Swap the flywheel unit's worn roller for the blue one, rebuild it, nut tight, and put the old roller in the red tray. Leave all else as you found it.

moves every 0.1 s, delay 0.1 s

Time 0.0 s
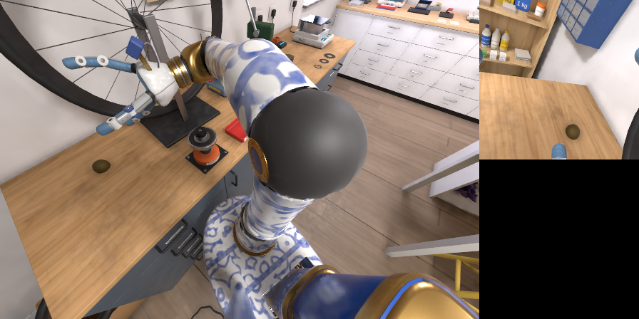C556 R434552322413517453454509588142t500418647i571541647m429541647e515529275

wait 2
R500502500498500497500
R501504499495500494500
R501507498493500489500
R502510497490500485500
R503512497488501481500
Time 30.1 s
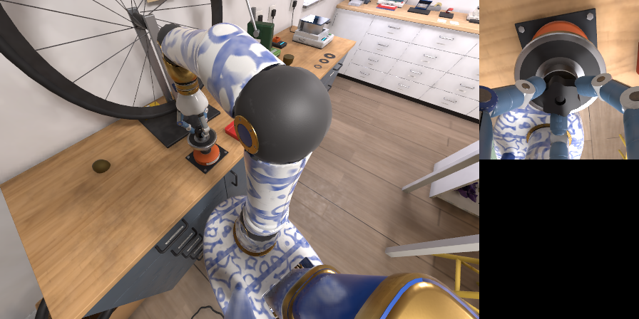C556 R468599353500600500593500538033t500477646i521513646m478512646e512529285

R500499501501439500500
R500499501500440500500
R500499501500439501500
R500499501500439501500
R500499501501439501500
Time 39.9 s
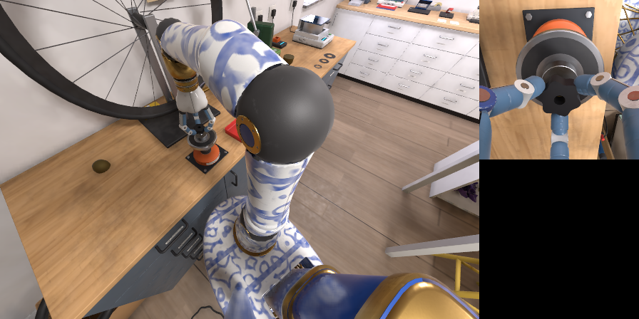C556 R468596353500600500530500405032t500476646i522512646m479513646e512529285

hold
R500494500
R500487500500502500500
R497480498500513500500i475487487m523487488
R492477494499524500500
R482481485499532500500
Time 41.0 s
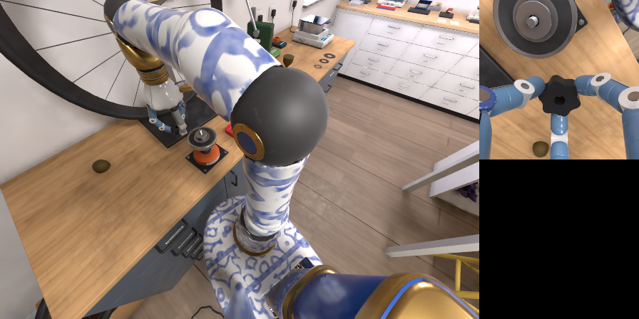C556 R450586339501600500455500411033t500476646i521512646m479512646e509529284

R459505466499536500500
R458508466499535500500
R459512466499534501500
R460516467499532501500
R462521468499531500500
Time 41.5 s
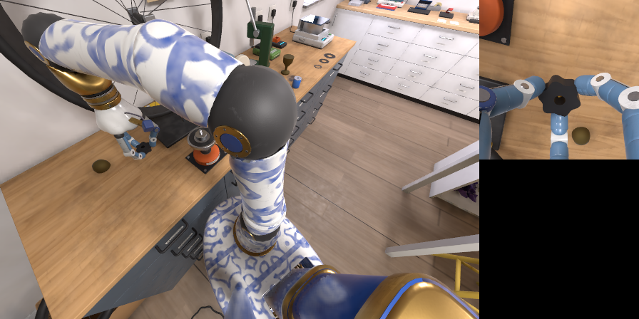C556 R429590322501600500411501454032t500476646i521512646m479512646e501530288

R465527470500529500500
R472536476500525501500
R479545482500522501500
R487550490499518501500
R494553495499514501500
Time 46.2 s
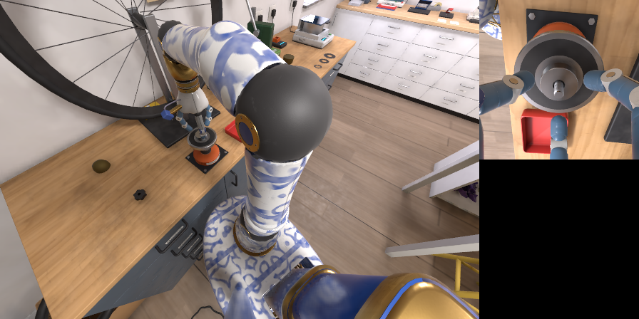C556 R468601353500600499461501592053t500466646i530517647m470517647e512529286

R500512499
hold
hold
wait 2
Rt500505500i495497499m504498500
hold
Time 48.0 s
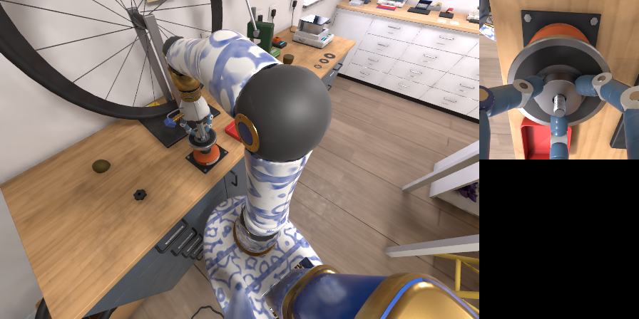C556 R468604353500600500463500593034t500475646i522513646m478513646e512529285

R500474500
R500469500
R500468500
R496464496
R489464489
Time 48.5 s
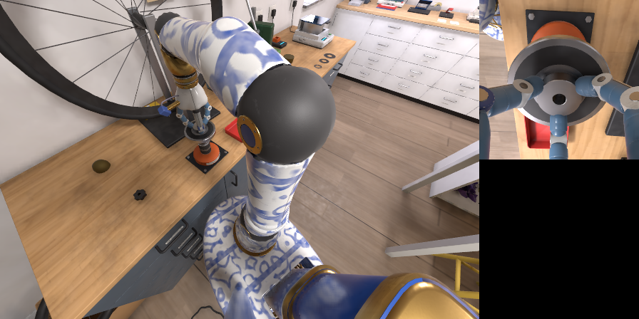C556 R468592353500600500463500593034t500475646i521513646m477512646e512529285

R480472479
R472486470
R466494464
R464497462
R465502463
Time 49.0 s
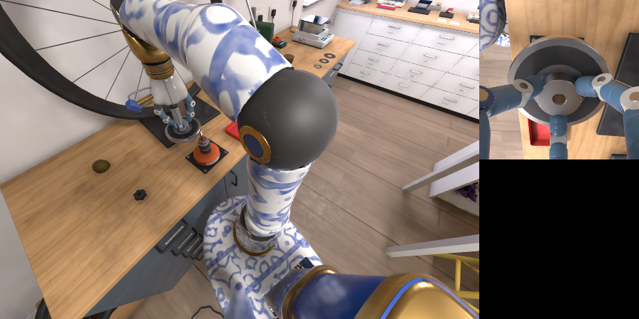C556 R454583340500600500463500593034t500475646i521513646m477512646e512529283

R466510464
R471521468499500500500i465477473m537480473
R480533477
R488542486
R495547494
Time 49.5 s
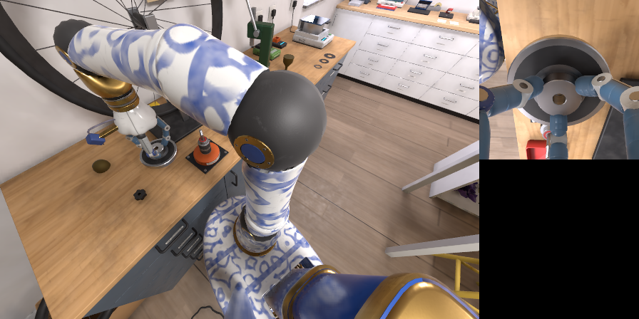C556 R440595325501600500463500593034t500475646i521513646m478513646e509529283

R500548498
R502549500
R502546500
R501539501
R502529501
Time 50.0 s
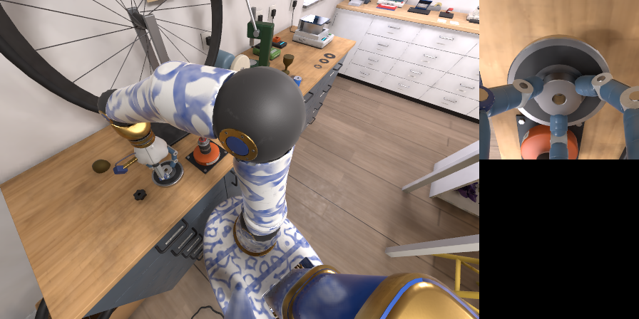C556 R438621323500600499463501593034t500475646i521513646m478513646e504530287

R502518500
R502508500
R501504500
R501502500
R500499500
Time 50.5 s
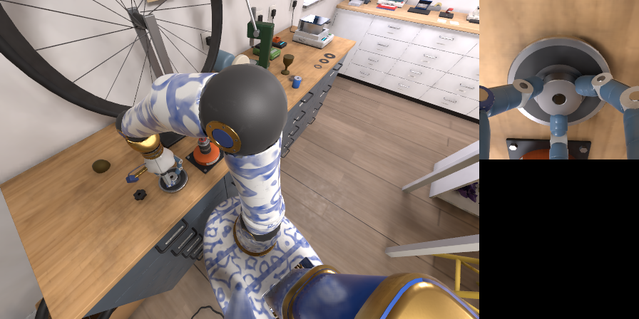C556 R439630324500600499462501593034t500475646i521513646m478513646e502530289

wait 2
R500501500t500516493i480487490m521489490
R500500500t500501500i499500500m501500500
Rt500499500i501500500m499500500
Rt500499500i501500500m499501500
R500499500t500499499i501500499
R500497500
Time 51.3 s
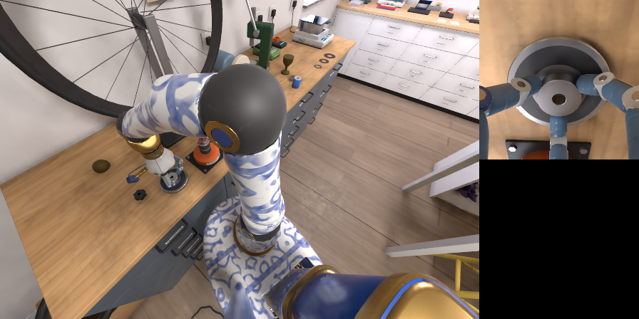C556 R438630324500600499462500593040t500472646i524514646m475514646e502530289

R500490500
R500481500
R500469500
R500458501t500499501i501501501m499500500
R500450500i502501501m499501500
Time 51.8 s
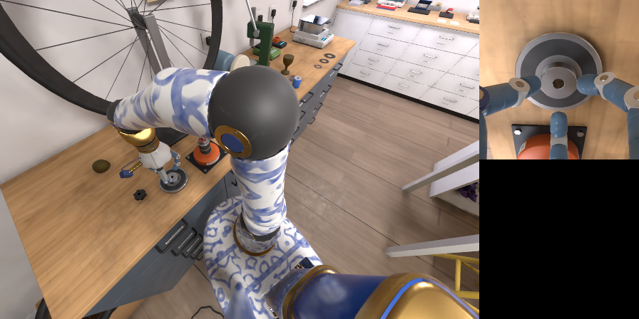C556 R439618324499600500463500593040t500472645i524514646m475514646e506529286

R501448501t500498501
R504447505
R509450510
R517459519
R526469528
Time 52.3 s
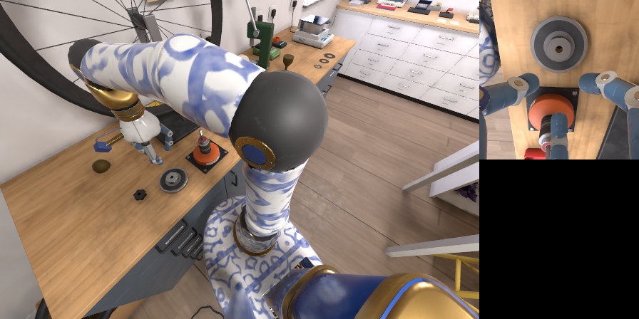C556 R442592328499600500463500593043t500470646i525515646m475515646e510529283

R533481535
R536491538
R537497539
R536501538
R532510533
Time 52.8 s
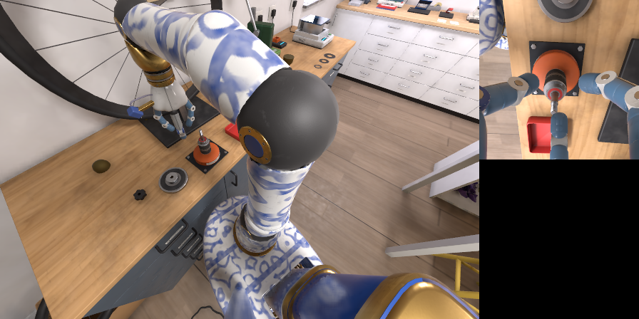C556 R461587346499600499463501593043t500470646i525515646m475515646e512529284

R525520526
R515529515
R506533506
R501535500501501500500
R500534499
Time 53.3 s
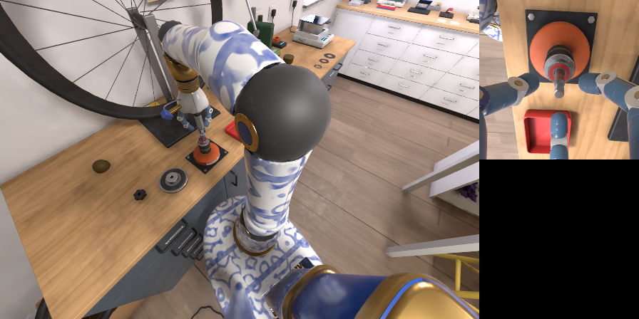C556 R468602353500600499463501593043t500470646i525515646m475515646e511529286

R500528499501500500500
R500521500
R500511500
hold
hold
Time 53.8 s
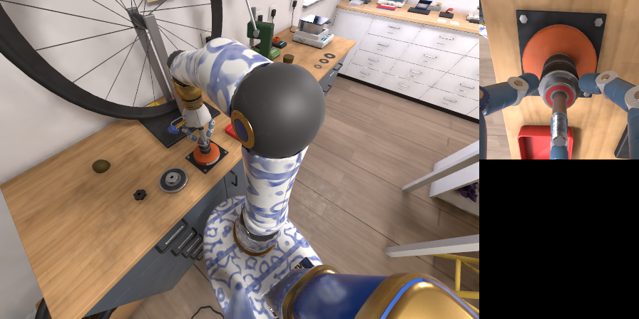C556 R468611353500600500463500593043t500470646i525515646m475515646e511529287

hold
R500500500
Rt500505500i496498500m503498500
hold
Ri496498500m503498500
Rt500505500i496498500m503498500
Ri496498500m503498500
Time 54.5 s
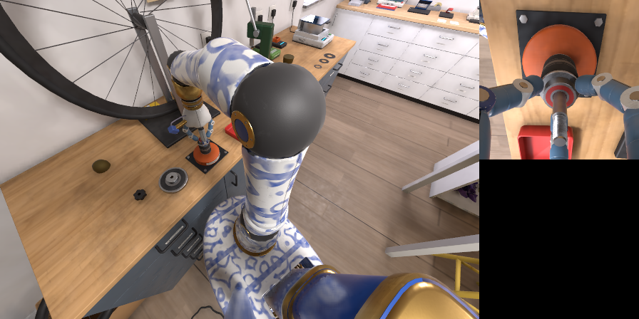C556 R468611353500600500463500593034t500476646i521513646m478513646e511529287

Rt500505500i496497500m503498500
Rt500499500i500499500m503498500
Rt500499500i501500500m503498501
Rt500504499i496497498m503499499
Rt500511496i487493494m510494495
Rt500514494i483491492m514492492
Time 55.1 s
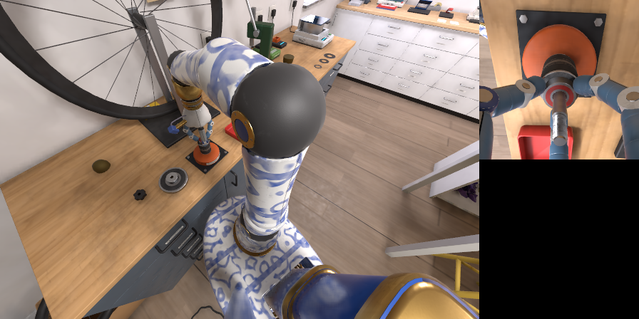C556 R468611353500600500463500593029t500478647i520511647m481511647e511529287

Rt500512495i485491493
R500496500
R500489500
R500481500
R500474501
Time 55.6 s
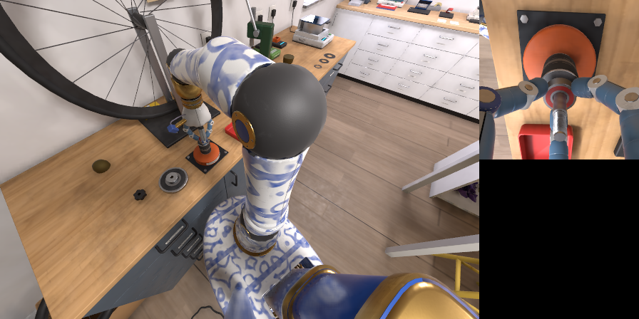C556 R468608353500600500463500593026t500480646i518511646m481510646e511529286

R500469501
R500467500t500512495i485490493m514493493
R497468496t500514494i483489491m516492492
R491467487t500515493i481488490m518491491
R483473475t500516493i481488489m519490490
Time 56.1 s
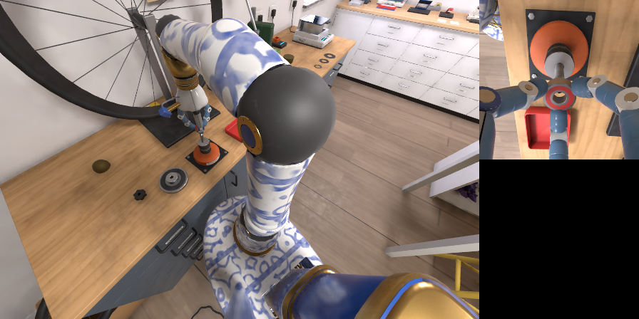C556 R467592352500600500463500593026t500480646i518511646m482510646e513529284

R476485462
R472495455
R470499452
R470502452
R470505453
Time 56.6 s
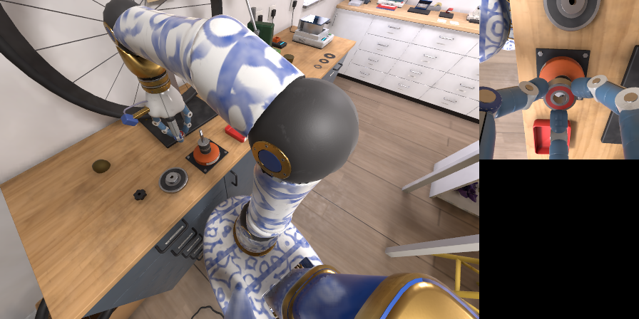C556 R453587331500600501463499593025t500480646i518511646m482510646e515529278

R470508453499500500500
R471511453
R471516454
R473521456
R476530462
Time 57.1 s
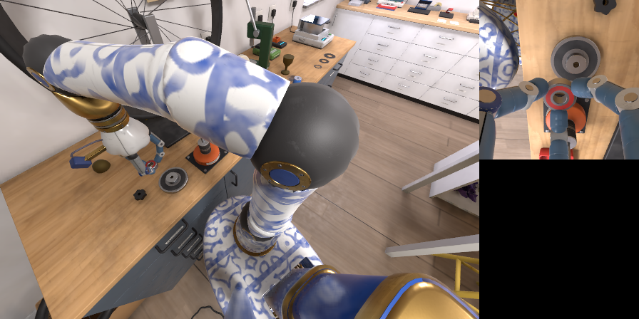C556 R438592308501600501463500593025t500480646i518511646m482510646e513529278

R480539468
R485546477
R492552487i481487489m519491491
R497554495
R500552499
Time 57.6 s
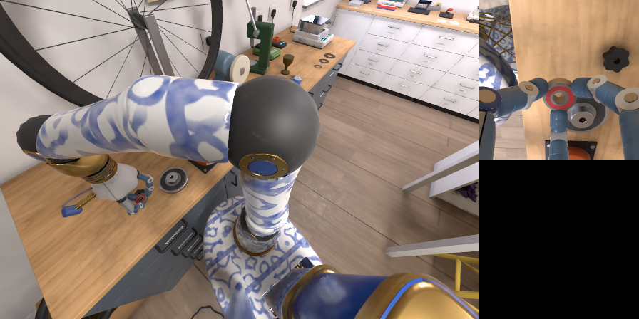C556 R430615295501600500463500593025t500480646i518511646m482511646e505529282

R500544500
R501533500
R501521501
R501513501
R500507501t500513494i483489491m516492492
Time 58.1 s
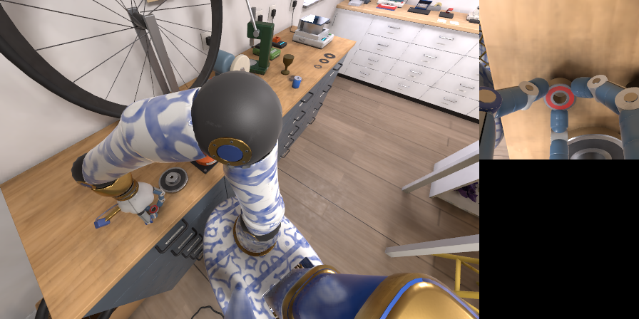C556 R429633295500600500463500593025t500480646i518511646m482511646e499530286

R500502500t499511495i486491493m513494494
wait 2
Rt500508497i490493495m510496496
R500499500t500503499i496497499m504498499
Rt500499500i501500500m499500500
R500499500t500499500i501500500m499501500
R500498500t500498500i501501500m499501500
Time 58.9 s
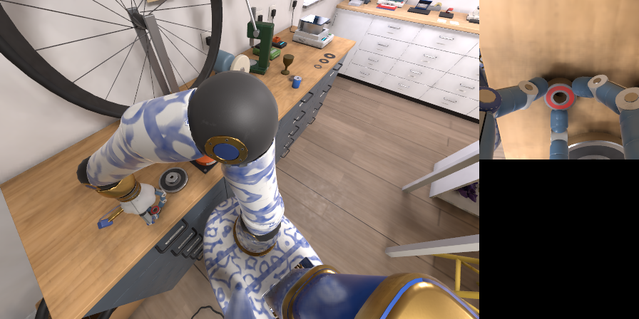C556 R429634295500600500463500593029t500479647i519512647m480511647e499530286

R500497500t500498500i502501500m498501500
R500490500500501500500t500494500i505503500m495503500
R500480500500502500500t500489500i509505500m491505500
R500467500501504501500t500484500i513507500m487508500
R500456500501505501500t500487500i511506500m489506500
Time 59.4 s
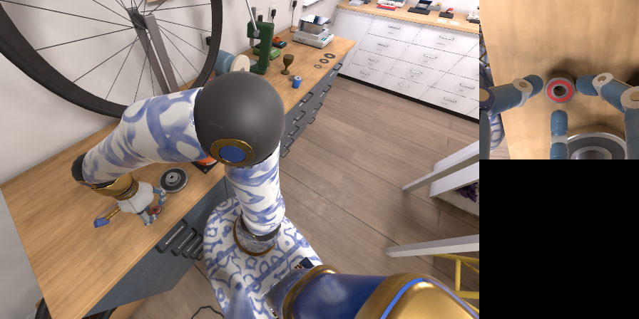C556 R429628295499600500465500594045t500470647i526516647m474515647e503529283

R500449500501506501500
R501446502501507502500
R504447506502509502500
R508448512502513503500
R514453522502519506500i501500500
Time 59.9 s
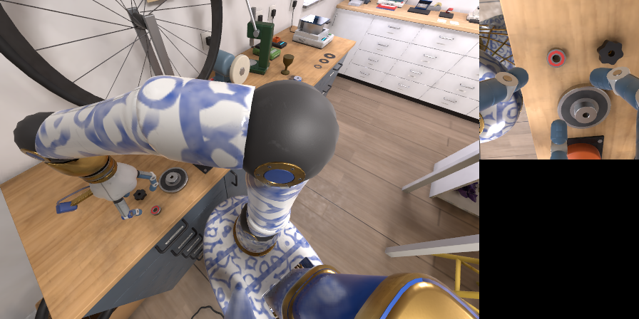C556 R430601296495600503478496597065t500459647i535521647m465520647e514529277

R520460530503523508500
R525469536503527509500
R528477541503529510500
R529483543502529511500
R530486545501530512500
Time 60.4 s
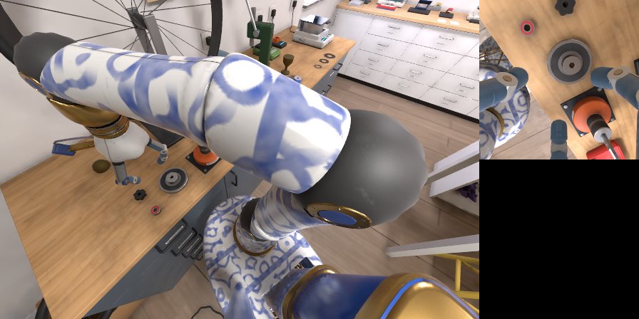C556 R442584314482598513524492597066t500459647i535521647m465520647e526530267

R531491545499531513500
R531495545499530515500
R532498546498530516500e510505487
R532501546498530516500e506503491
R531505545496529516500e502502494
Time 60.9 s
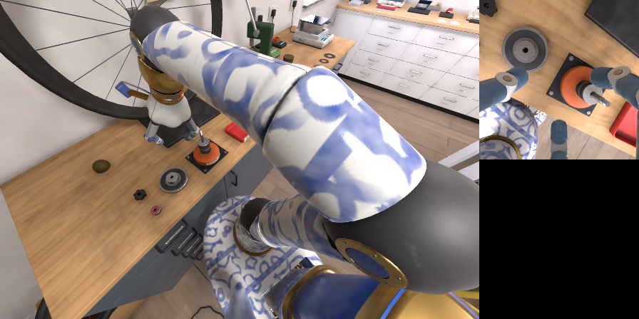C556 R458580337467591523570508571066t500459647i535521647m465520647e531533260

R529510541496526515500
R520521530497518511500
R511532517499511506500
R505537507
R502538502
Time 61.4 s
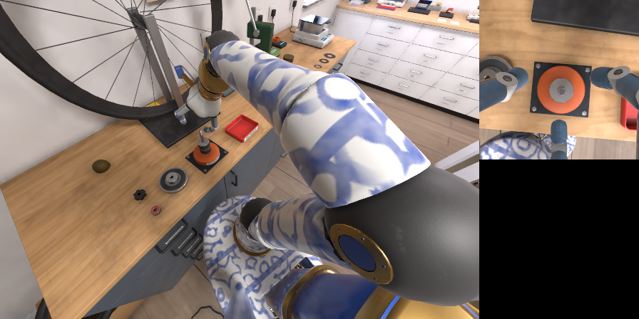C556 R469590352458585531586527543066t500459647i536521647m465520647e531533259

R500537500
R500537499
R501537499
R501536499500501500500
R500529500
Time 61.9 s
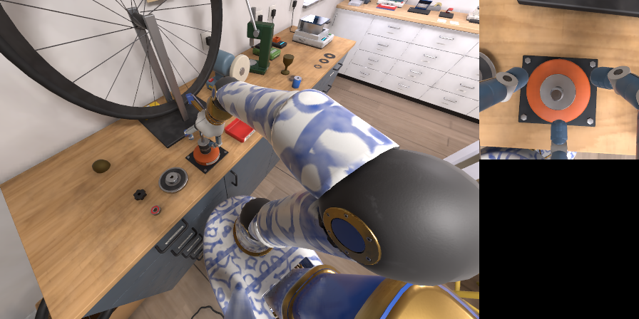C556 R469610352458585532586526543066t500459647i536521647m465520647e529531264

R500521499
R500512500
hold
hold
hold
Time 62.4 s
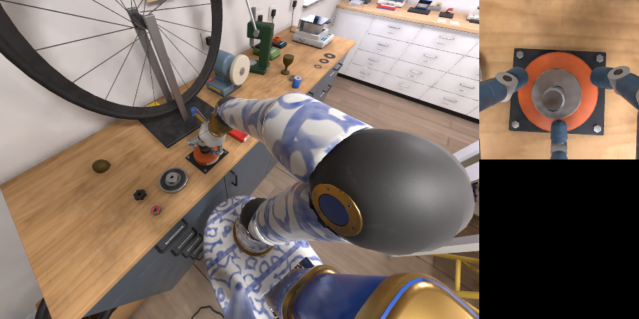C556 R469618352458585532586526543066t500459647i536521647m465520647e528531266

Rt500505500i495497500m505497500
hold
Rt500505500
Rt500505500i495497500m505497500
Rt500505500i495497500m505497500
Rt500505500i495497500m505497500
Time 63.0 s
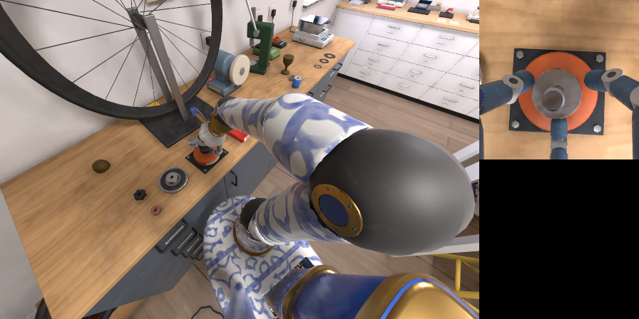C556 R469618352458585532586526543050t500467647i529517647m472516647e528531266

Rt500505500i495497500m505497500
Rt500501500i495497500m505497500
Ri495497500m505497500
Rt500504499i496498499m503498499
Rt500511497i491495496m509495496
R500500500t500516495i485491493m515492493
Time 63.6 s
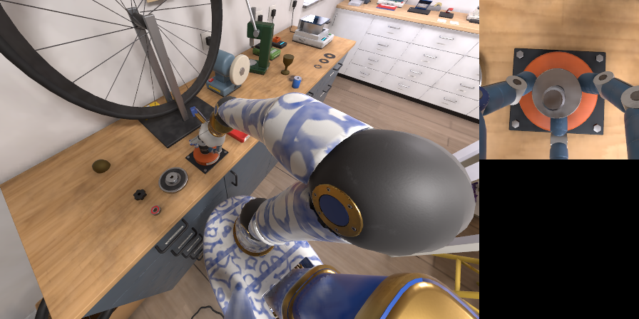C556 R469618352458585532586526543042t500469647i524514647m476514647e528531266

R500496500499500499500t500516494i484490492m517490492
R500489500498500497500
R500481500497500496500
R500476500497499495500i485489493
R500472500497499496500m515491493
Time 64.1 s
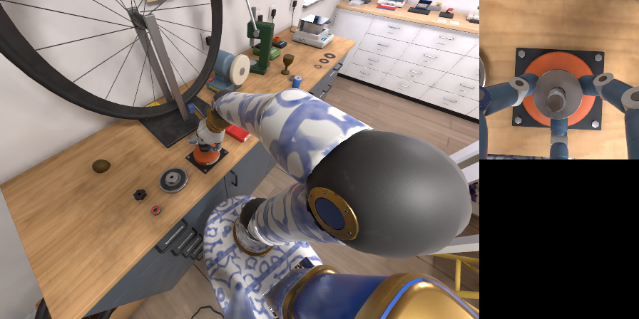C556 R469613352462588529588524542039t500471647i523515647m478513646e527531265

R500468500
R500465499
R500464500t500514495i485487492m513491494
R500463500
R499464500
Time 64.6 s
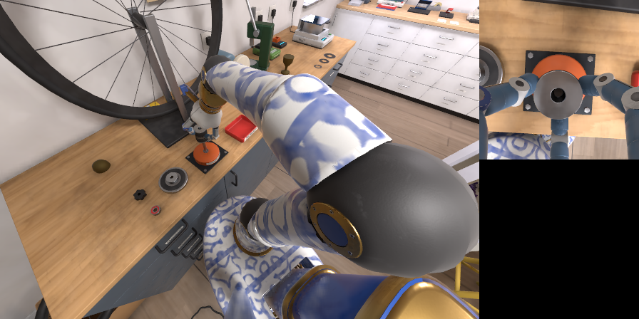C556 R469596352465590527588522542038t500471647i523515647m479513646e527531262

R499469500
R500476501
R500485501i486486492m512492494
hold
hold
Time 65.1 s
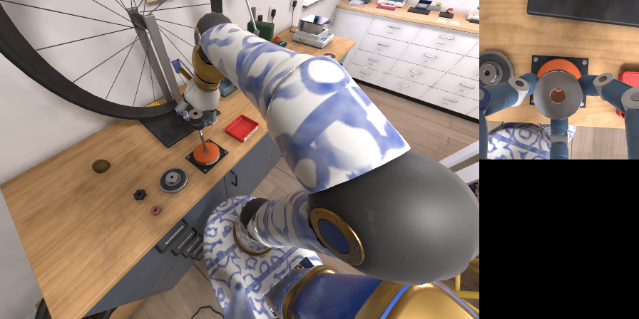C556 R469583352465589527588522542038t500471647i523514646m479512646e527531262

hold
R500496500499503500500
R501492502499507500500
R509491511498511499500
R518492522498514498500i487485492
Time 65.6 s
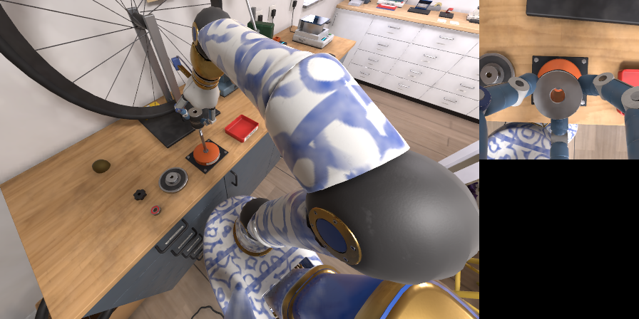C556 R470581353466590529591522536038t500471647i523514646m479512646e526531263

R526495534498515498500
R532498540499515499500
R535500543499515499500m510491495
R536500543499515498500
R535501543500515498500
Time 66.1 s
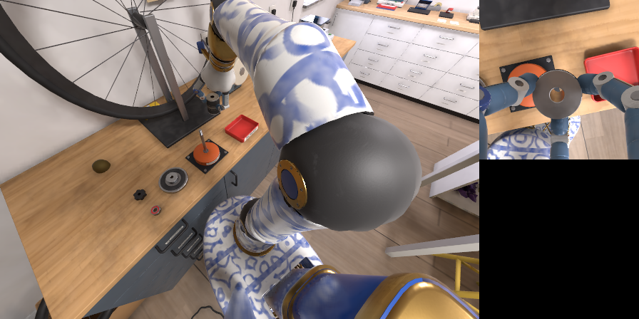C556 R486580371477592532597521510038t500470647i523513646m479512645e519529274

R535503544500516499500
R535506543501516499500
R535509543501515499500
R535512543502515499500
R534515542502515499500m509492496
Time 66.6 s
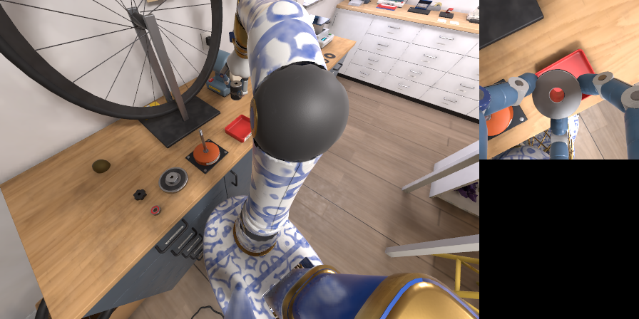C556 R505583393488592536597519483038t500470647i523513646m479512645e514529291

R534517541502514500500
R534520541502514500500
R533521540503514500500
R532522540503514499500
R532525539504514499500
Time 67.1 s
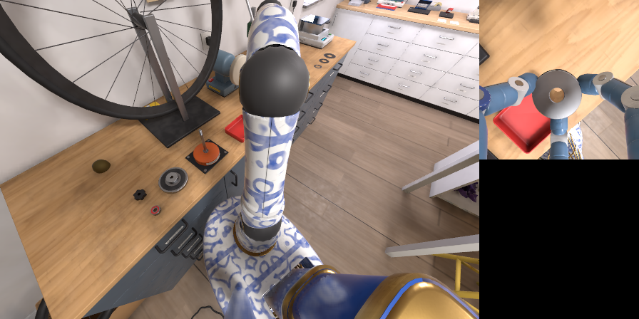C556 R523593414498591540589520459038t500470647i523513646m479512646e512534311

R530530536504513500500
R525538530503511500500
R519544524503508500500
R511548514502505500500
R506546506502503500500i487485492m508493496
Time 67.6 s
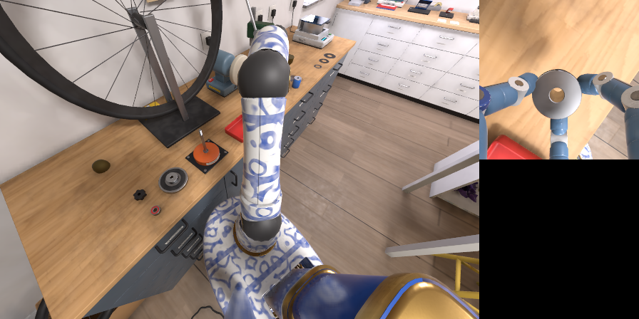C556 R536612430506590544580522444038t500470647i523513646m479512646e512542326

R502535501
R500524500
R499514499
R499509499
hold
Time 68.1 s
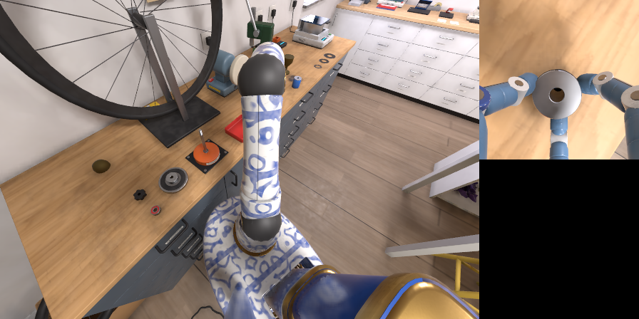C556 R537626431507589545579523443038t500470647i524513646m479512646e512544329

Rm506493497
hold
hold
Rt500508498i493493497m503496499
Rt500501500i500500501m501500500
R499501500t500499500i501500500m499501500
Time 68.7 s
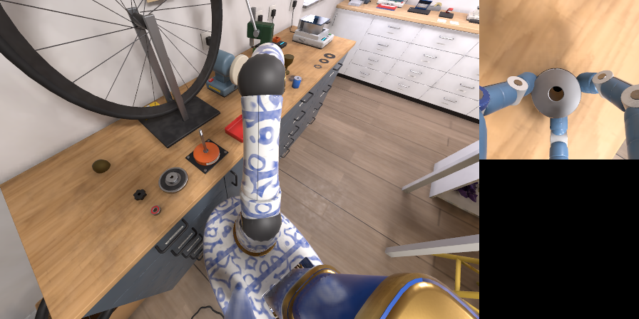C556 R537626431507589545579523443039t500468647i525512647m480512645e512544329

Rt500499500i501501500m498501500
R499500500t500498499i501501499m497501500
R500498500t500498499i502501499m497501500
R500490500t500492499i508505499m490506500
R500481500t500492500i510507499m488507501
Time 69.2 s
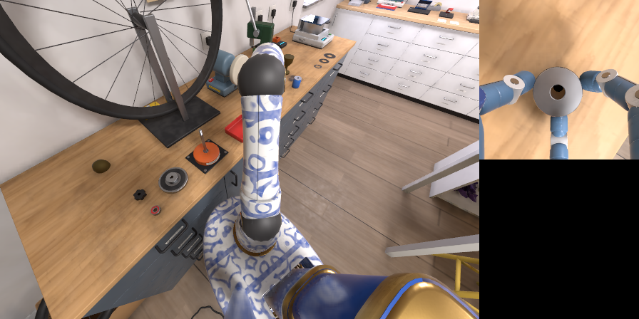C556 R537625431506589545579523443048t500464646i529515646m476514645e512544328

R500470500t500494500i507506500
R503462502501501500500t500498500m494504501
R510460508502502499500
R519463515503503499500
R529476523505504499500
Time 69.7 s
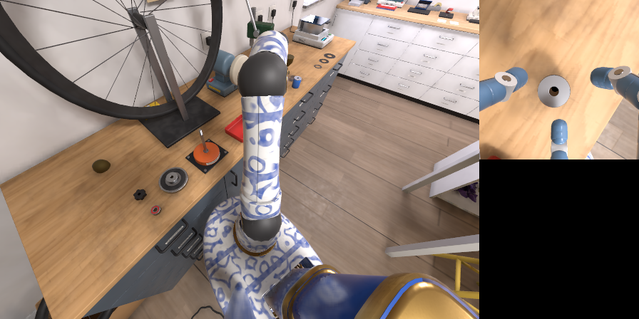C556 R541607434509588547578523442066t500459646i536521646m465520647e513543327

R537488529506505499500m499500500
R540495531506506499500
R536498528506505499500
R528501521505504499500
R518503514504502499500
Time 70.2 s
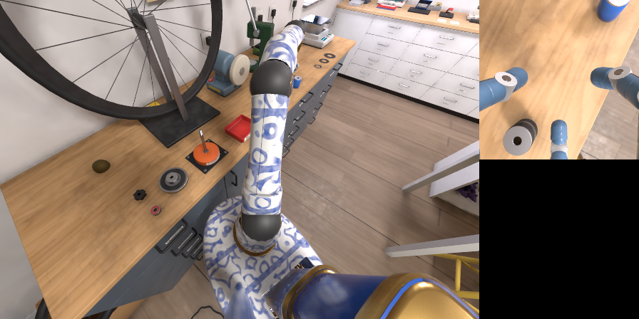C556 R559604448514584553573527438066t500459646i536521646m465520647e520552338

R509503507
hold
hold
hold
B500499500
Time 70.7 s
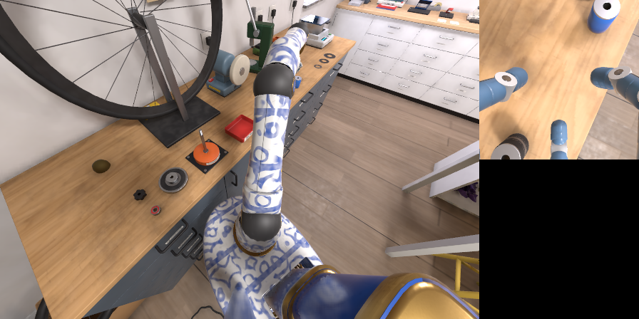C556 R561604449515582555573528438066t500459646i536521646m465520647e521553340

B502493500
B505482500
B509468499
B512457499
B515448499
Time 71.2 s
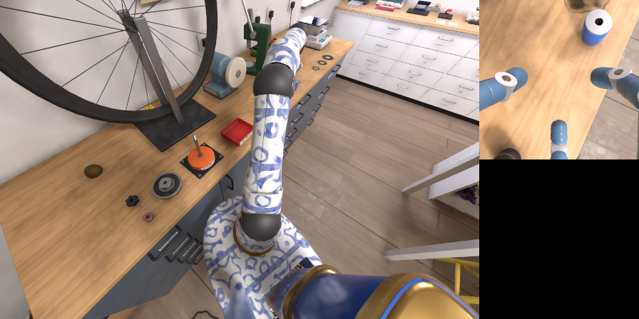C556 R561604449515582555573528438066t500459646i536521646m465520647e521553340

B516443499
B517440499
B516441499
B514447499
B512454499
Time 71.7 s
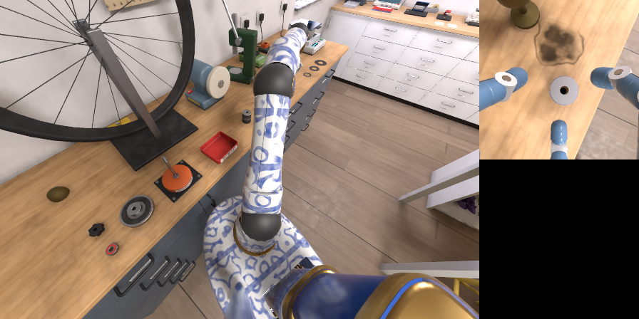C556 R561604449515582555573528438066t500459646i536521646m465520647e521553339

B510466499
B506479500
hold
hold
hold
